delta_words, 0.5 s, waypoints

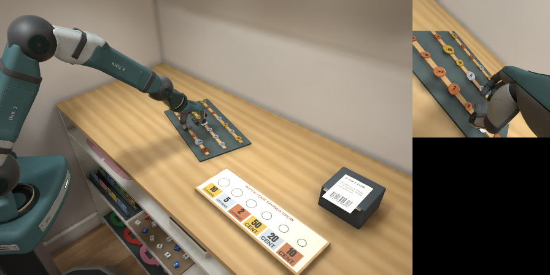R -79 647 923, 0 100 0, 81 0 59, 9, tips 17 30 107, 17 64 108, 6 43 74. Camera 694, -3 60 80, 100 6 0

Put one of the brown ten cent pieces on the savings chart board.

R left 4 down 35 tipaway 0 open 1t500500499i500500500m500500499
